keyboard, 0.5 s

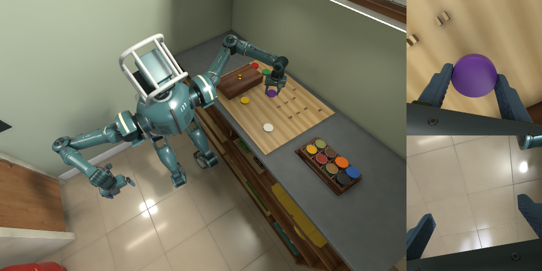R -508 914 241, -1 100 0, 86 1 51, 110. L 343 874 809, 1 100 0, -97 1 26, 56. Base. Camera 947, -8 86 51, 100 10 0

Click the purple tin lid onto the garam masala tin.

L> d62 r13 s119 x14
